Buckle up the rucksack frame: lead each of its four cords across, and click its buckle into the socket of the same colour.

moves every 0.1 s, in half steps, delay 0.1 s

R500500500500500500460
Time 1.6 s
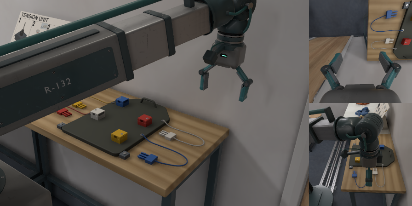C526 R548590443500600500418500558096e528539429

R496504505500496500460
R490510513500492500460
R474524529500478500460
R459538548500460500500
R443554565500436500500
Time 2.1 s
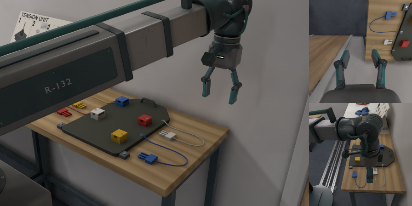C526 R546592446500600500414500552054e526540431

R436564575500416500500
R434570579500402500500
R434574579500392500500
R436578575501388502500
R437582572501388502500
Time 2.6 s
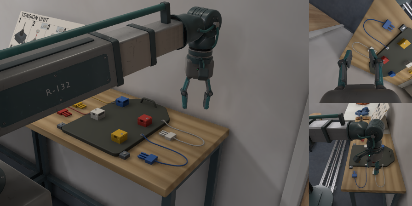C526 R532606461500600499401500489048e515551443

R441586569501394502500
R445590563502404499500
R455588553502424499500
R464580542500444500500
R476562528501466502500
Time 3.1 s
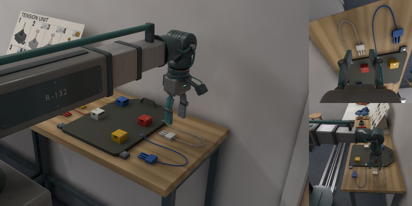C526 R521625475500600500431500428048e505567455

R486542515
R493524508
R497514502
R498506501500500500500
hold
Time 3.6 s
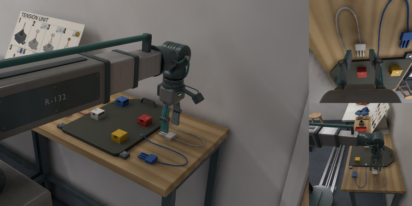C526 R518633478500600500439500421048e503574458

R500500500
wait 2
R502510499
R505522496
R506534495
R508538494
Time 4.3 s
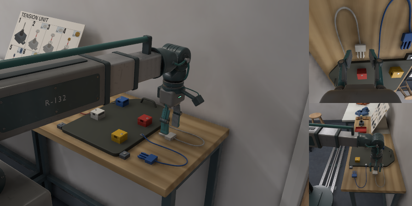C526 R519635477500600500439500421048e503576458

R506534495
R506524495
hold
hold
hold
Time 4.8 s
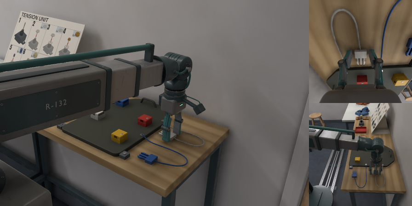C526 R520640476500600500439500421048e504581457

hold
R500500500500500500460
R500500500500500500460
R500500500500500500460
R500500500500500500460
R500500500500500500466
hold
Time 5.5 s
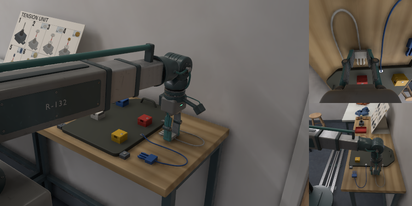C526 R520640476500600500439500421033e504581457

R497494500
R497482500
R490462503
R476438508
R451428514500498500500
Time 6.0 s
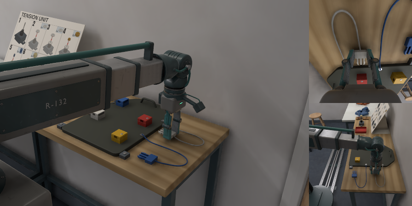C526 R519638476500600500439500421033e504579457

R423434520
R399456525500496500500
R384478529500496500500
R380492530500496500500
R378500531500496500500
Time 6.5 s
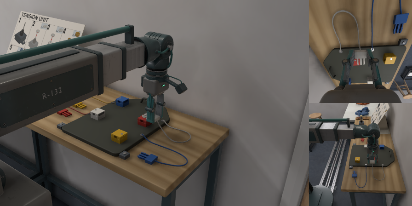C526 R503626481500600500441500420033e489569460

R381510531501496502500
R386522535
R402534536
R423542535
R449540528
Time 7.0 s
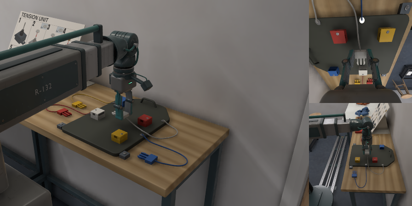C526 R481628487501600500442500418033e468571465

R467528519
R481512514
R489504508
hold
R498500501
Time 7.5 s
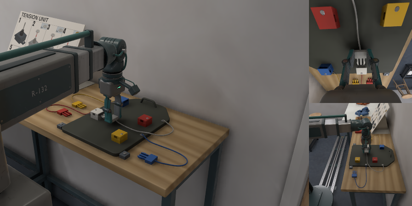C526 R471634492500600500442500418033e462576468

R498500501
hold
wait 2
R497498500
R494498502500500503500
R486498508
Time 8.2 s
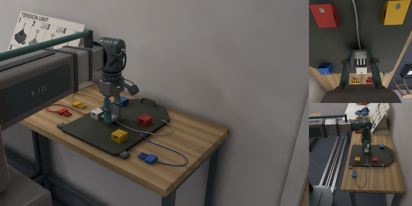C526 R471634492500600500443500418033e462576469

R478498514
R472500519
R468500521
R468500524
R466500525
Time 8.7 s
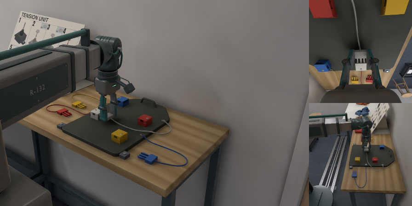C526 R467634495499600500442499418033e459576471

R470500523
R474500519
R487500510
R495500504
R500502500
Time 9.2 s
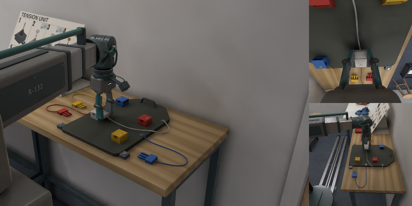C526 R464634497500600499442499418033e456576474

R505500496
R506500495
R505500496
R503500498500500500500
hold
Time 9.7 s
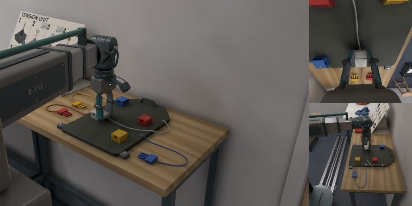C526 R464634497499600500442500418033e457576473

hold
R505500496499500498515
hold
hold
hold
hold
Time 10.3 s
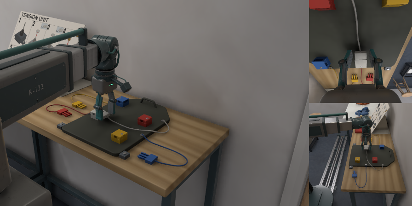C526 R465634496499600500442499418048e457576473

hold
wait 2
R502486496
R507472490
R525458466
R543456441
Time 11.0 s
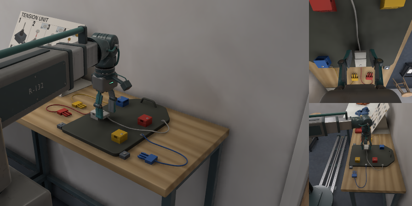C526 R465631495499600500442500418048e458574472

R564466415500498500500
R575482399500496500500
R582494392
R582500389499496498500
R582500389499496498500
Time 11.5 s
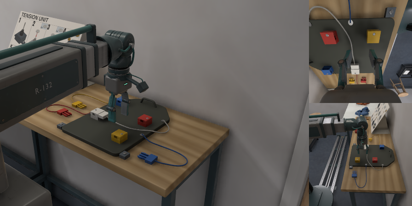C526 R479626477499600500444500417048e467569456

R582500389499496498500
R580502390499496498500
R578508394499496498500
R568520407
R555530424499498498500
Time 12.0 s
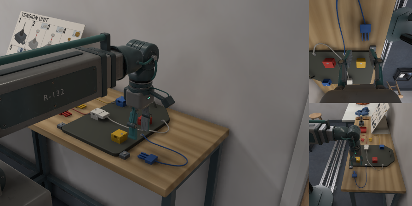C526 R496627454499600500446500416048e480569436

R536532451
R521526472
R509516488
R505508496
R502504499
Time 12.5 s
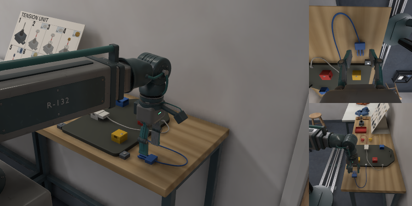C526 R502632445500600500447500415048e486574427

hold
hold
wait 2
R502512499
R506524498
R508536497
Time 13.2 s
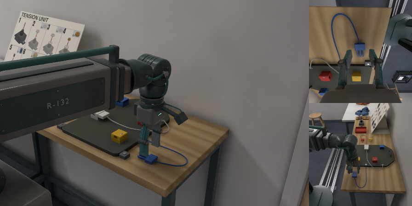C526 R503633445500600500447500415048e486574427

R509540496
R508534497
R506524498
R504512499
hold
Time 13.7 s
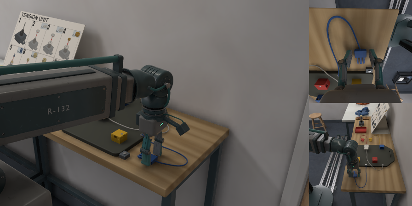C526 R504640444500600500447500415048e487580427

hold
hold
R500500500500500500460
R500500500500500500460
R500500500500500500460
R500500500500500500460
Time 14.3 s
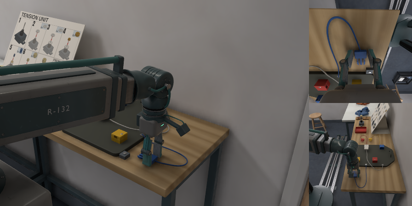C526 R505641444500600500447500415036e487580427

R500500500500500500466
hold
R500498500
R498488501
R498472507
R496446521
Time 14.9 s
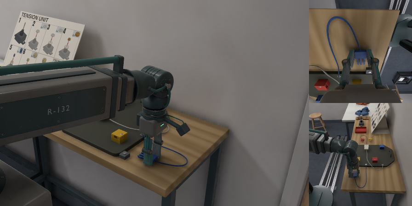C526 R505640444500600500447500415033e487580427

R495426541
R493430570
R491446599500502500500
R487472620
R487488630501504502500
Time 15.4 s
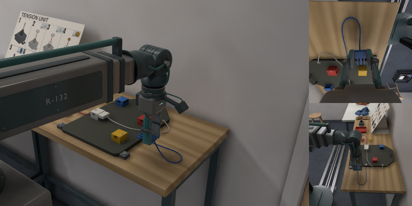C526 R503628454500600500446500416033e487570436

R486496632501504502500
R486500632
R486500632502504499500
R486500632502504499500
R488500631
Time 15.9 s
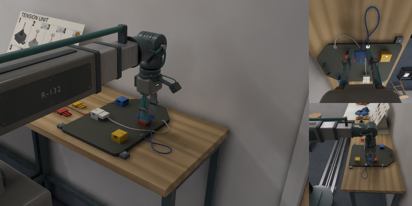C526 R500626482500600499444500417033e487569461

R487502630501504502500
R482512626
R474524616
R464536592
R459542563
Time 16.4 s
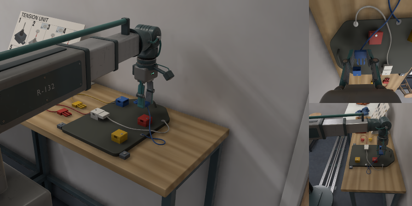C526 R497628509500600500442500418033e486570487

R463534535
R473522520
R484508512
R492502506
R495500504
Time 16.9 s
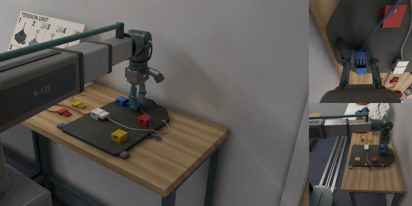C526 R490634518500600500442500418033e480576495

hold
hold
hold
hold
hold
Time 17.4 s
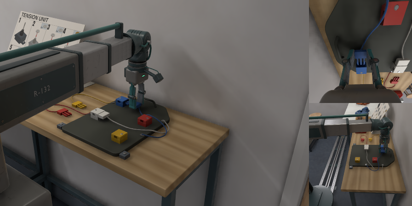C526 R490634518500600500442500418033e480576495

hold
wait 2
R498500501
R494500505
R486500511
R476500515
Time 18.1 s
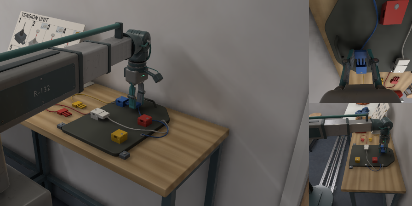C526 R489634519500600500442500418033e480576496

R472500519
R468500521501500502500
R468500524
R465500526
R470500523
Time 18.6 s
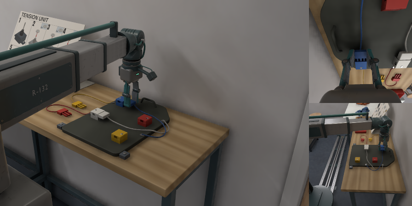C526 R484634522500600500442500419033e475576499

R474500519
R489500508
R495500504
R502500499
R506500495
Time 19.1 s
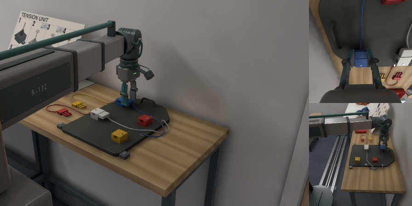C526 R482634524500600500442500419033e473576500

R506500495
hold
hold
R505500496500500500515
hold
hold
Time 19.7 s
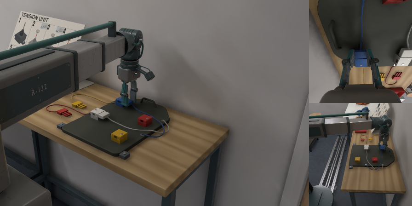C526 R482634524499600501442500418033e474576500

hold
hold
hold
hold
hold
R494486499
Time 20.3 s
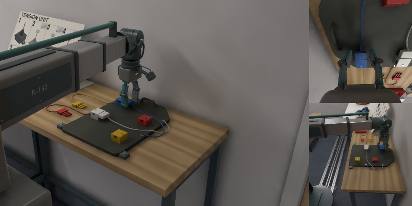C526 R483634523499600501442500419048e475576499

R486470498500506500500
R461458494500536500500
R436456488498574501500
R419468485498606501500
R416482485500620500500
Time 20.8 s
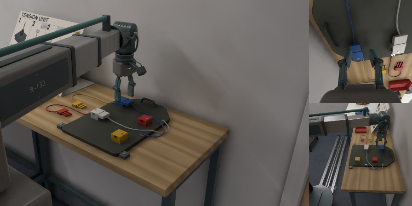C526 R476628522499600501424500436048e470571498

R422494486499626498500
R426498488500628500500
R432500489498630501500
R432500489501630502500
R434500489498630501500
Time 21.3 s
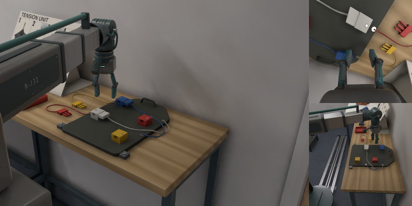C526 R460626519500600501402500522048e455569495

R434500489500630500500
R434500489498630501500
R434500489500630500500
R432500489501630502500
R430502487501630502500
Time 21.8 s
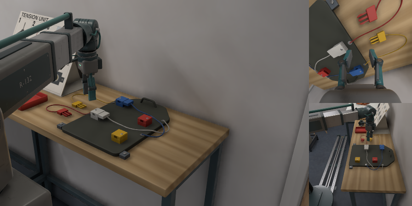C526 R448626517501600500452500588048e443569492

R425504486501630502500
R422508486500628500500
R420518487500616500500
R429528488500598500500
R448530491501564502500
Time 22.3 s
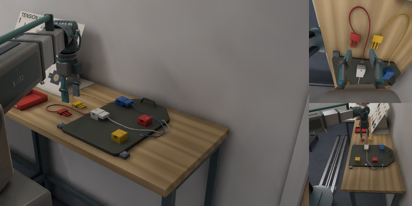C526 R430628514501600500548500588048e430570489

R466526495
R483518498
R492510499
R497504500
hold
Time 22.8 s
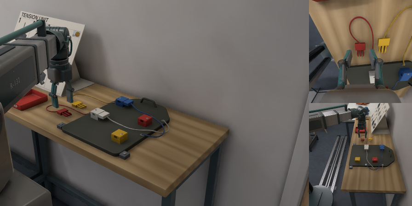C526 R424632513500600500565500576048e424574488

R500502500
hold
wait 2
R498510501
R495522504
R494534505
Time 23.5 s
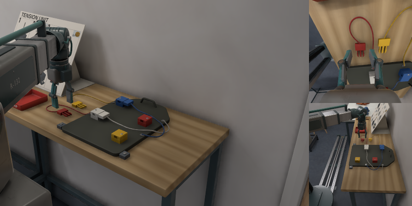C526 R424633513500600500565500576048e424575488

R492540506
R494534505
R495524504
hold
R500506500
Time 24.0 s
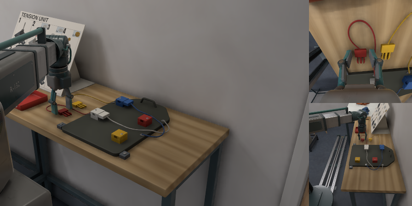C526 R423640514500600500565500576048e422581489

hold
hold
hold
R500500500500500500460
R500500500500500500460
R500500500500500500460
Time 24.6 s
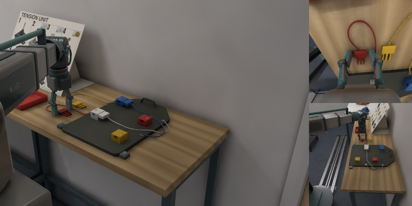C526 R423641514500600500565500576048e422581489

R500500500500500500461
hold
hold
R500498500
R503486500
R507468500
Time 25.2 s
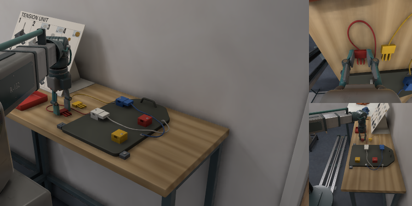C526 R423640514500600500565500576033e422581489

R526440495
R550422493500498500500
R584428489500496500500
R613452488500492500500
R632478486497492500500
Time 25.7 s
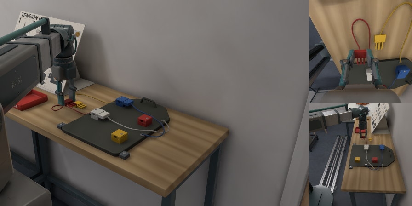C526 R430629513500600501564500577033e429571488

R641492485499490498500
R641498485499492498500
R641502482500492500500
R640508480500494500500
R633518478
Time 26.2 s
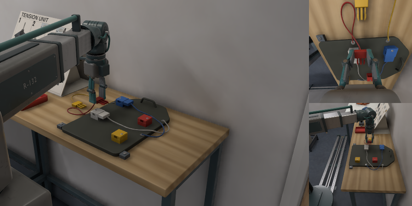C526 R459626510499600500559500580033e453569486

R611534472500496497500
R584544469
R556538471
R534524479
R518508487
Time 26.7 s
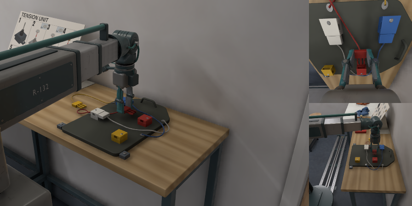C526 R480632505500600500557500582033e472575481

R510502493
hold
hold
hold
hold
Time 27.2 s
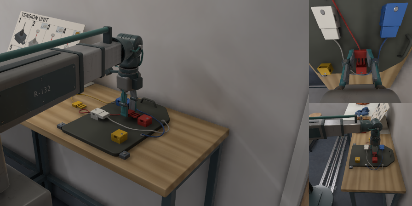C526 R484634503500600500557500582033e473575480

hold
R505502496
R511502494499502498500
R517502490
R524500485
R529500478
R532500476
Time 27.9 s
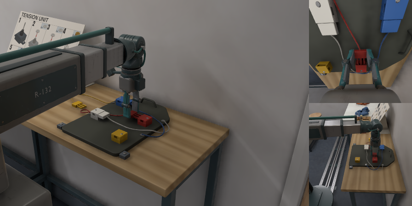C526 R487634501501600500558500581033e475576479

R532500476
R535500477
R532500479
R526500481
R511500492
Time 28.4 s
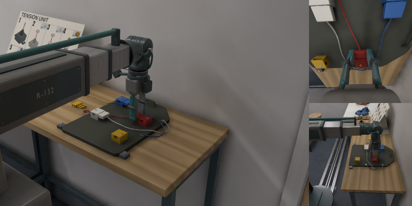C526 R491634497499600501558500582033e480576475

R505500496
R498500501
R494500505
R494500505
hold
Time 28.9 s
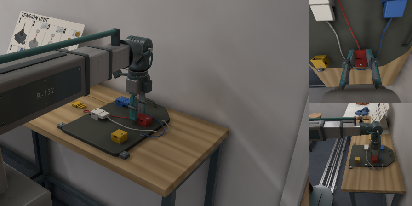C526 R491634497501600500558500582033e480576475

R495500504
hold
hold
R495500504501500502515
hold
hold
